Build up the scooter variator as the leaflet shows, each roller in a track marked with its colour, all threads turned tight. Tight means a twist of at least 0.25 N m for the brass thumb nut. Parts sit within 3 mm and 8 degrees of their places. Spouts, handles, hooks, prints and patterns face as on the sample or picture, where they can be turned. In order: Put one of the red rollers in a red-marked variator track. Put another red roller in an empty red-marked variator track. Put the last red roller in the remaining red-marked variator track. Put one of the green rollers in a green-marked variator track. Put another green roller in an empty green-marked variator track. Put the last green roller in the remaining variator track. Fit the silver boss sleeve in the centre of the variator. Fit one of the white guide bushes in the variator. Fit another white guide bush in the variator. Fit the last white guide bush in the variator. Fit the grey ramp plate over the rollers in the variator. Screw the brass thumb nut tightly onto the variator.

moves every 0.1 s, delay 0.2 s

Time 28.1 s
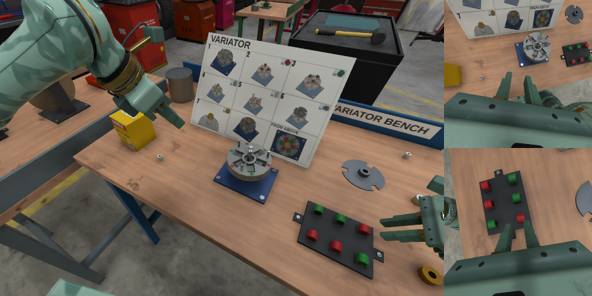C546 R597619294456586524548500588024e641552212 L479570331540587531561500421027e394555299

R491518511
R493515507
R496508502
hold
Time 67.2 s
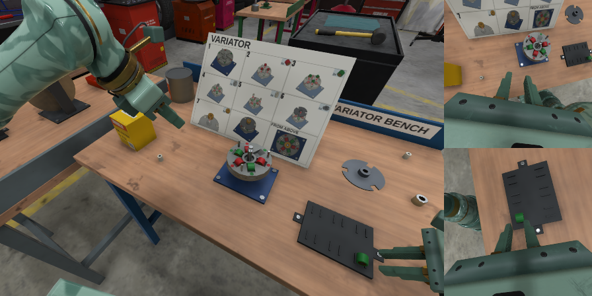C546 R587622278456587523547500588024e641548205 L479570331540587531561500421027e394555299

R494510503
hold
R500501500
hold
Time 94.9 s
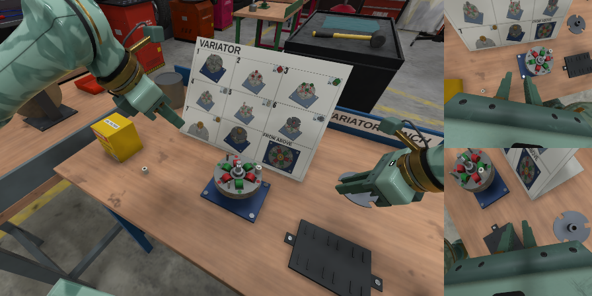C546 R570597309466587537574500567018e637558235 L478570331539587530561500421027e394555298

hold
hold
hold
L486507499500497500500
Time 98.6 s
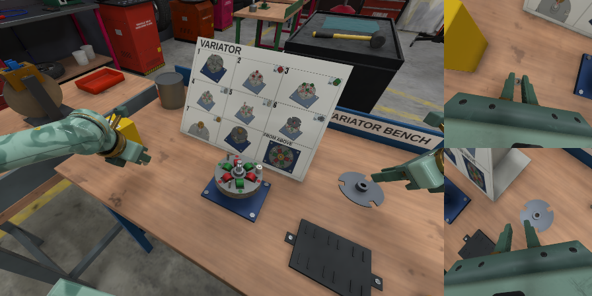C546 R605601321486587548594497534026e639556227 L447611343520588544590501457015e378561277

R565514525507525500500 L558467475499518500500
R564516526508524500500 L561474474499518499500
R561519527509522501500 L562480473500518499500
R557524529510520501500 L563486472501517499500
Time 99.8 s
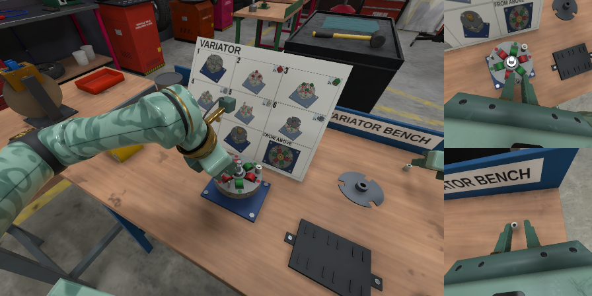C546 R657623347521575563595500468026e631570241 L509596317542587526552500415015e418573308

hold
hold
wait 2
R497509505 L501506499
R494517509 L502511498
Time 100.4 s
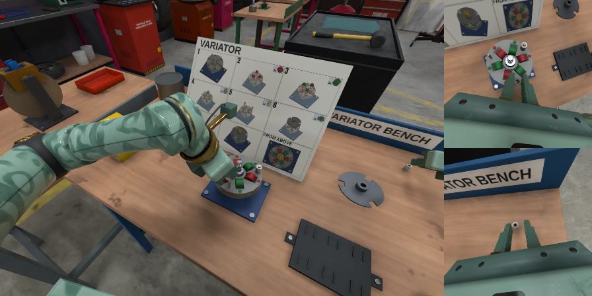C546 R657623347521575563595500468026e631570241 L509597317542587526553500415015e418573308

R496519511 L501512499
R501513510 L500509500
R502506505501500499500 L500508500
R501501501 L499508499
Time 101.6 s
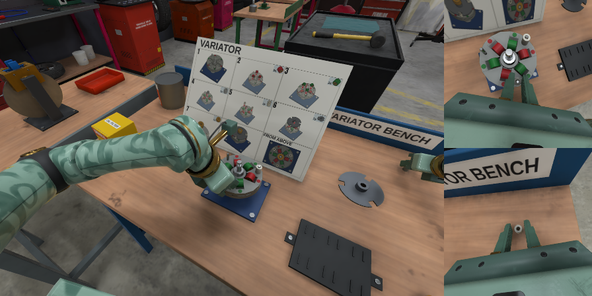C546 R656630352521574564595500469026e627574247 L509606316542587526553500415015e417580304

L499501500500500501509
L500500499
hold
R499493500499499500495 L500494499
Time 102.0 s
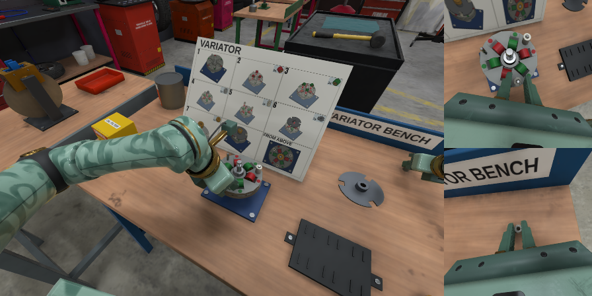C546 R656630352521574564595500468015e627574247 L509606316542587526553500415024e417580304

R497482500499498500500 L500484500
R491469498498495500500 L493475503e496486506
R480457496497491500500 L481470506500499499500
R466454495495488500500 L465474512500498499500
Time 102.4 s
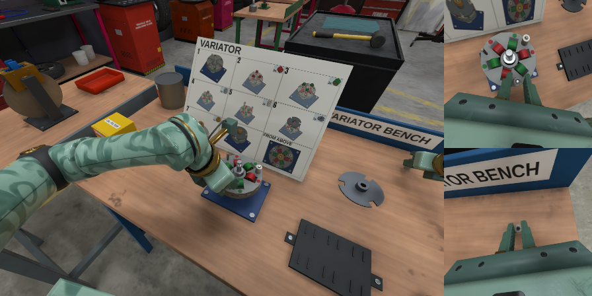C546 R655625352520575563596499470014e629571246 L509602316542587526553500415024e417576306

R454456494495486500500 L451483518500497500500
R446463492495485501500 L442493521500496500500
R442468491495484501500 L439500522500496500500
R439473491495483501500 L441505522500496500500
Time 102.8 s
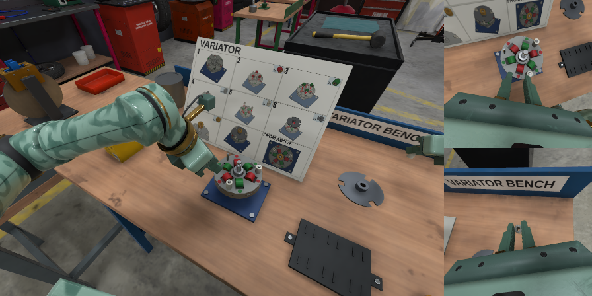C546 R641607349510578562599497487014e634562242 L493593322541587528556500417024e399568299

R436476491496483501500 L442508522500497500500
R434480491497482501500e500490506 L449508519500497500500
R433483491498481501500 L461506514
R435485490498481502500 L477503508
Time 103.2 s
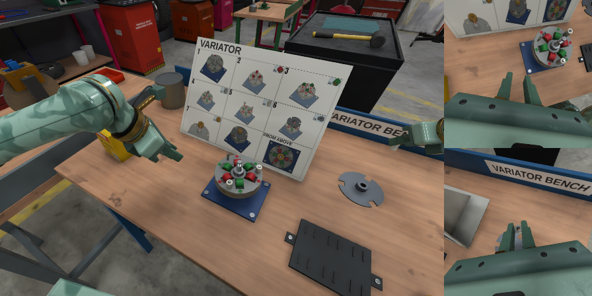C546 R616596345496582558599498510014e634558243 L468596331540587530560499420024e381561282

R434487490499481502500 L490501504
R434488491500482502500
R433490491501482502500 L500500500
R432491490501482503500 L500500500501500500500
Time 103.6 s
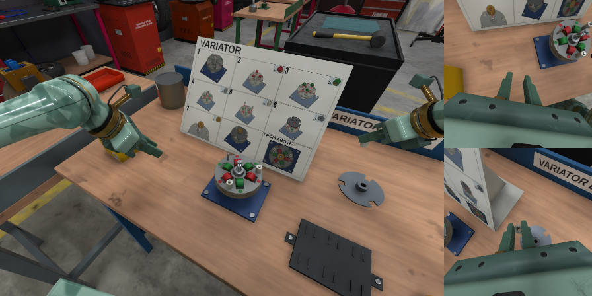C546 R589590341480582553593500536014e632557249 L460597334540587530561499420024e378558278

R433492490502482503500
R433493490503483503500
R434495490503484503500
R434497490504485503500
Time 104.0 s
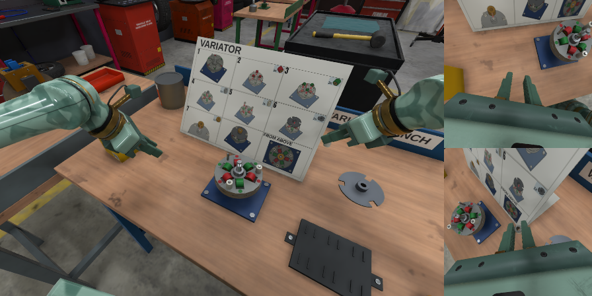C546 R561586337465580548581501558014e626559258 L460597334540586531561500420024e378558278

R435499491504486503500
R438503491504488502500
R442506491503491502500
R455510493502494502500
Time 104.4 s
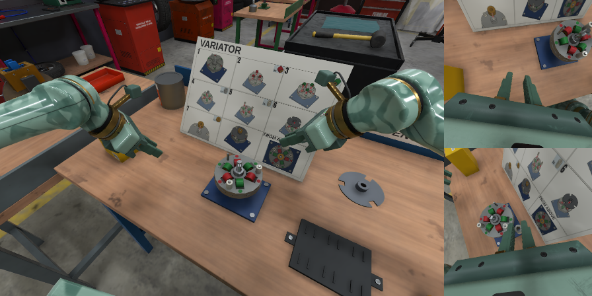C546 R534586333452577543567501574014e616562269 L460597334540586531561500420024e378558278

R474516496
R490515498
R498509499
hold
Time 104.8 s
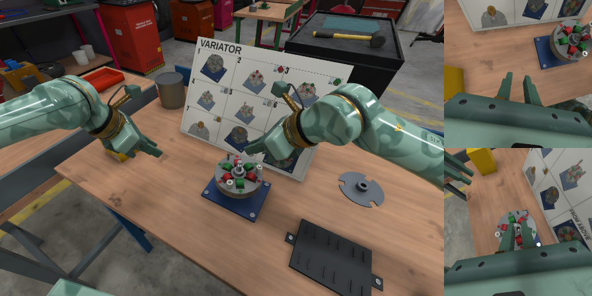C546 R518591330448575541562500579014e609567273 L460597334540586531561500420024e378558278

hold
hold
hold
hold
hold
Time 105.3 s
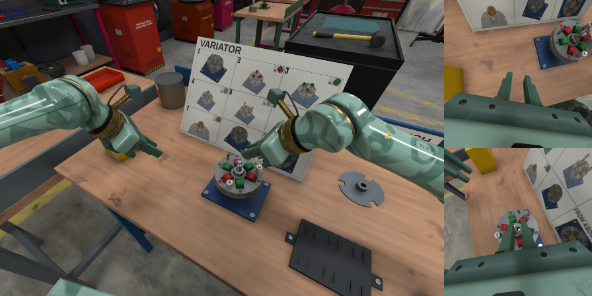C546 R517592330448574541562500579014e609567273 L460597334540586531561500420024e378558278

R491499508
R482500516
R476500521
R476501521501500500500
R481508517
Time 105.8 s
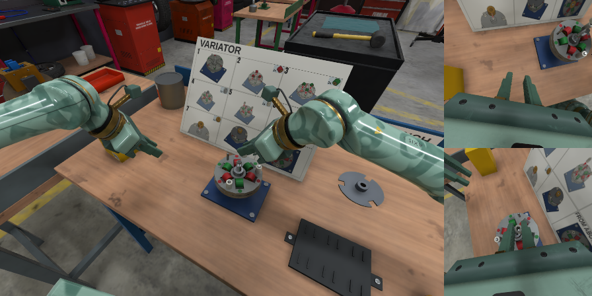C546 R512592335448575541562500579014e602567278 L460597334540586531561500420024e378558278

R488515511
R494518505
R498516501
R500513499
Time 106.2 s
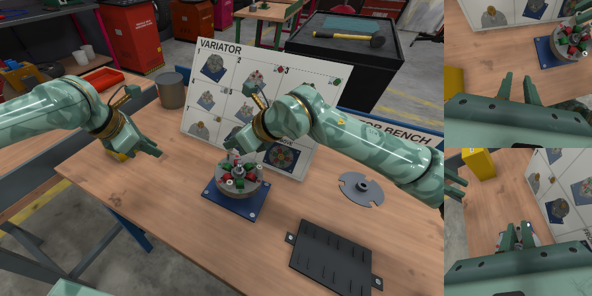C546 R505597341448575541562500579014e596569281 L460597334540586531561500420024e378558278

R501511499
R502511500
R501510500
R501510501
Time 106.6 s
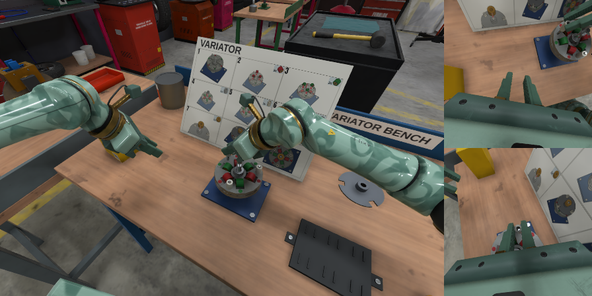C546 R505602341447574541562500579014e596572280 L460597334540586531561500420024e378558278

R501509501
hold
hold
hold
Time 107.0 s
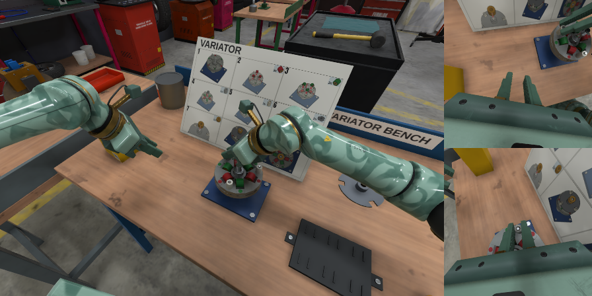C546 R505606341447574541561500579014e595574279 L460597334540586531561500420024e378558278

R501500501500501500528
hold
R501500500500500500500
hold
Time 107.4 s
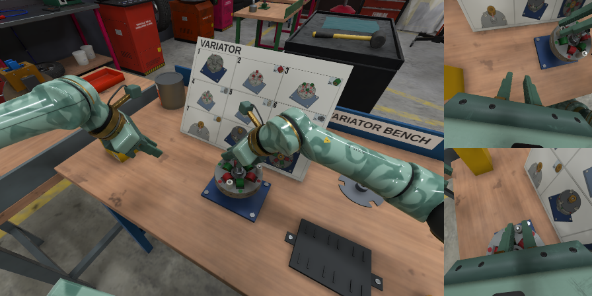C546 R505606341447574542562500578042e595574279 L460597334540586531561500420024e378558278

R500493499
R501483499500501500500
R510475498499503499500
R526472494497506498500
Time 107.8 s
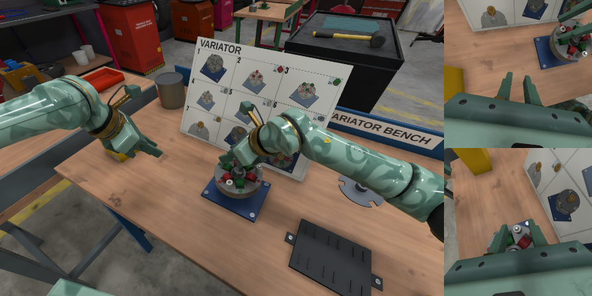C546 R505604341447574541562500579042e596572279 L460597334540586531561500420024e378558278

R544476490496509498500
R557484487495512498500
R565492487494514498500
R568498487494515497500
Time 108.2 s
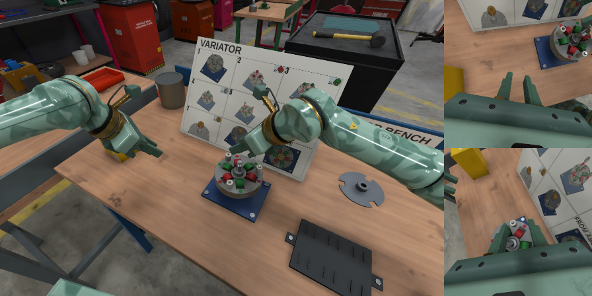C546 R518594338454577544570501572042e607565275 L460597334540586531561500420024e378558278

R568503487495515497500
R568506487496516497500
R568509487496517498500
R568511488496517498500
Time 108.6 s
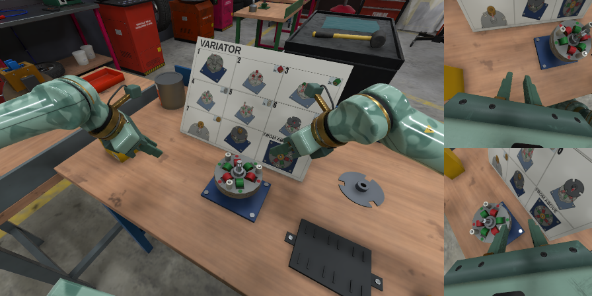C546 R546594334466582547584503555042e623562261 L460597334540586531561500420024e378558278

R568514489497517498500
R567517490498517497500
R566519491499517497500
R565523492500516498500
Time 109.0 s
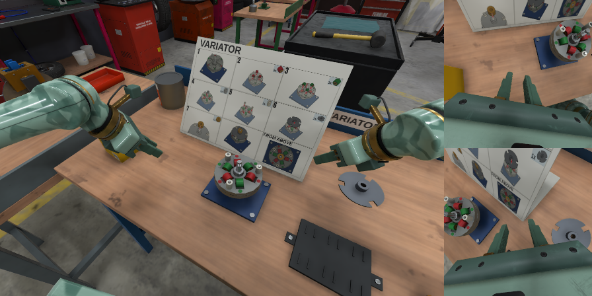C546 R574599330480584550594503533042e633561245 L460597334540586531561500420024e378558278

R560529494500515499500
R555536497500514499500
R542537501501511498500
R525533504501507499500
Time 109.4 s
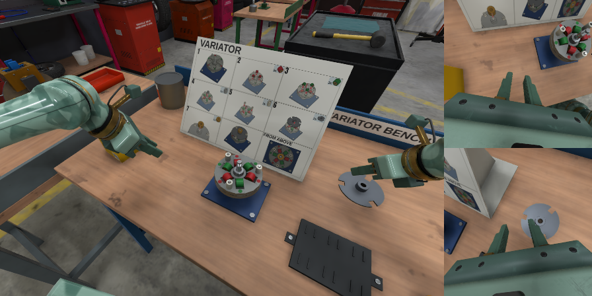C546 R600610327493585552599501511042e637561232 L460597334540586531561500420024e378558278

R510523504
R503511503
R500502501500500499500
hold
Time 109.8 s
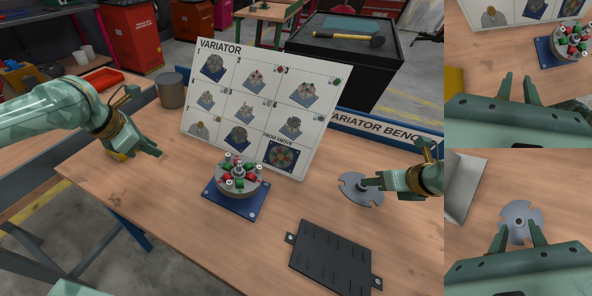C546 R610622328498585553600501503042e636565231 L460597334540586531561500420024e378558278

hold
hold
R499510504
R498519509
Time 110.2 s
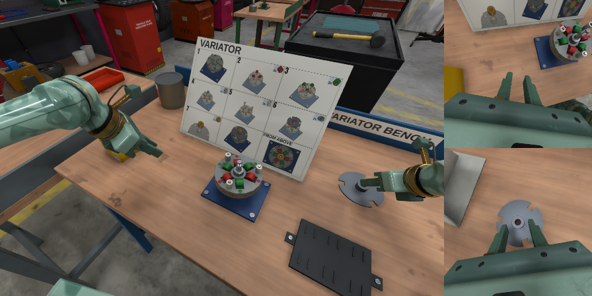C546 R610622329499585553600500503042e636565232 L460597334540586531561500420024e378558278

R498521511
R500514509
R501507504
R500502501
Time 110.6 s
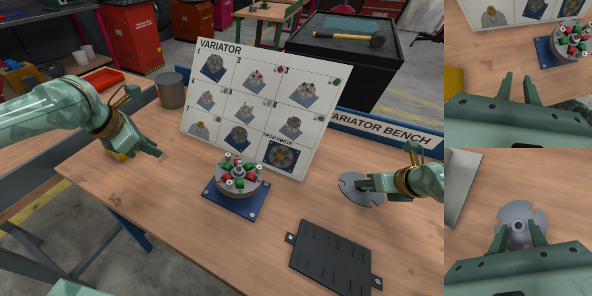C546 R609629332499585553600500503042e634569235 L460597334540586531561500420024e378558278

hold
hold
R500500499500500500482
hold
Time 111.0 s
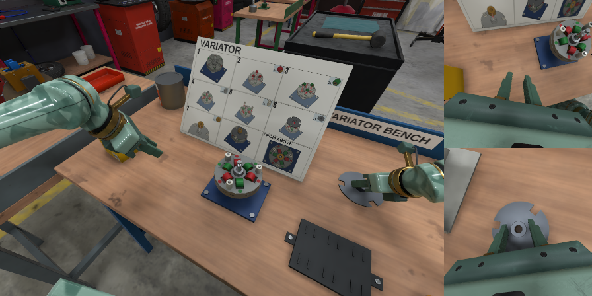C546 R609630333499585553600500503042e634570236 L460597334540586531561500420024e378558278

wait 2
R500498500
R499489499499498500490
R497475499498494499500
R493459499497488498500
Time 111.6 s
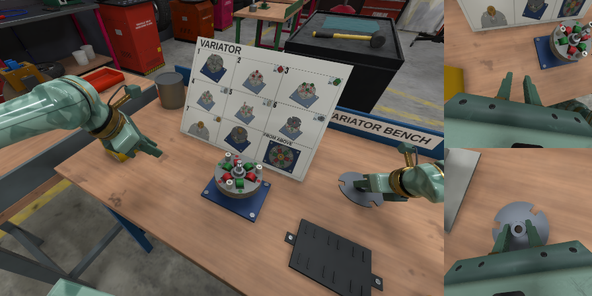C546 R609630333499585553600500503031e634569236 L460597334540586531561500420024e378558278

R486449498495482498500
R476445497494477498500
R467447497495474498500
R457451497496471499500
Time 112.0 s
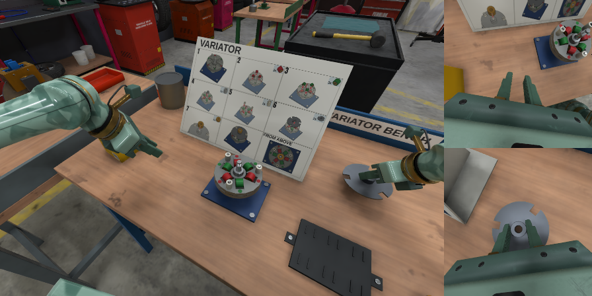C546 R605613332491588547597498522031e635560238 L460597334540586531561500420024e378558278

R450456496496470500500
R445462495497469501500
R441469495498469502500
R438476495500469503500
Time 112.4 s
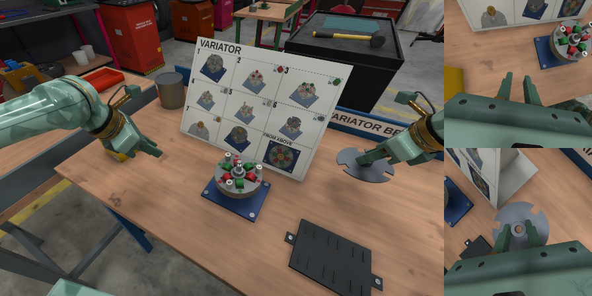C546 R587594330476591534580499559031e633554248 L460597334540586531561500420024e378558278

R436481495501470504500
R435487495502471505500
R435493496503472506500
R438504496503475507500
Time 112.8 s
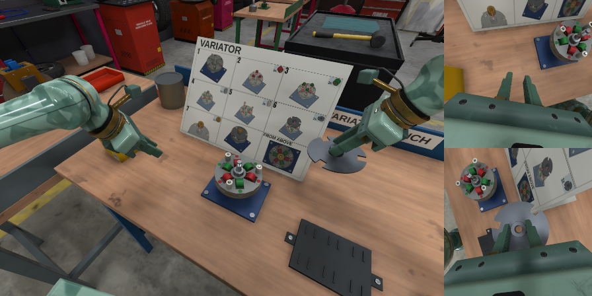C546 R562585328461590520548502588031e625552262 L460597334540586531561500420024e378558278

R444512496504479506500
R461519496503487504500
R478520498502494503500
R492514499
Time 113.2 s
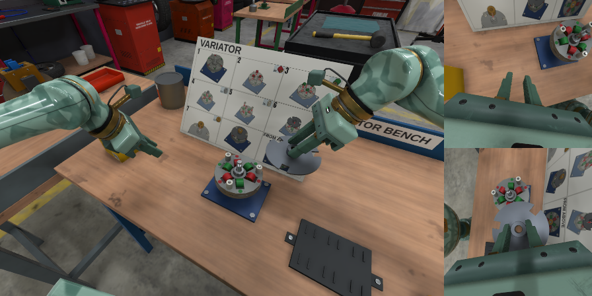C546 R537587326449586508515500599031e615557271 L460597334540586531561500420024e378558278

R498505499
R500500500500500500500
hold
hold
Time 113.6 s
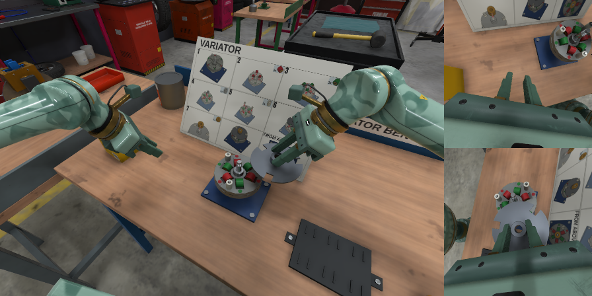C546 R534593326447585507513500599031e614559271 L460597334540586531561500420024e378558278

hold
R489499501
R476500502
R468501504
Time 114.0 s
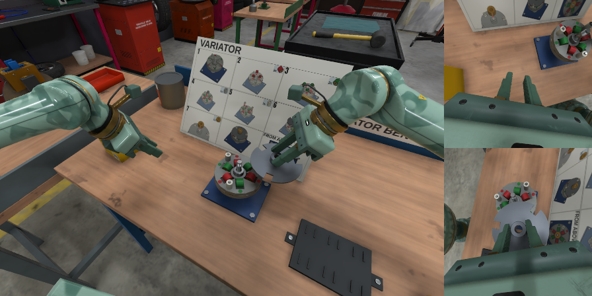C546 R534593326447585507513500599031e613559272 L460597334540586531561500420024e378558278

R467501504
R468500504500499500500
R469501504
R476504503
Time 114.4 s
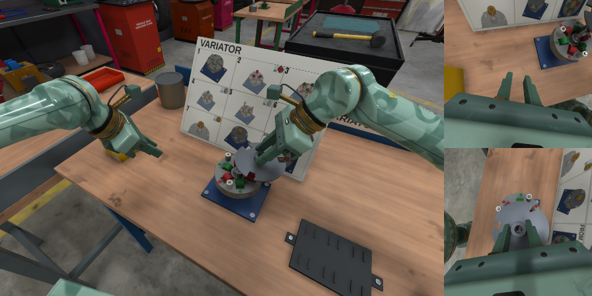C546 R521593327447585506512500599031e604560279 L460597334540586531561500420024e378558278

R485508501
R494510500
R499508499
R501504499
